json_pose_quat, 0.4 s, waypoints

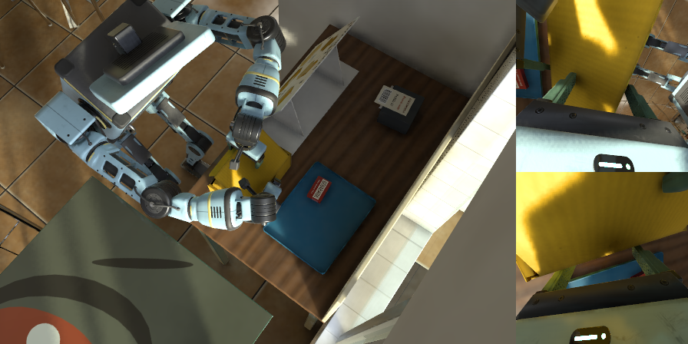R 617 -24 899, -27 40 -88, -3 91 42, 104. L 504 14 997, -14 -1 -99, -99 -3 14, 90. Base. Camera 956 -380 2269, -28 27 -92, 79 61 -6
{"right": {"position": [0.617, -0.024, 0.899], "rotation": [0.129, 0.044, -0.968, -0.211], "gripper": 0.104}, "left": {"position": [0.504, 0.014, 0.997], "rotation": [0.055, 0.715, -0.695, -0.047], "gripper": 0.090}, "base": [0.000, 0.000, 0.000]}

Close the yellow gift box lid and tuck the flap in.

{"right": {"position": [0.617, -0.023, 0.899], "rotation": [0.130, 0.046, -0.968, -0.211]}, "left": {"position": [0.515, 0.015, 0.989], "rotation": [0.043, 0.716, -0.696, -0.037], "gripper": 0.082}, "base": [0.000, 0.000, 0.001]}
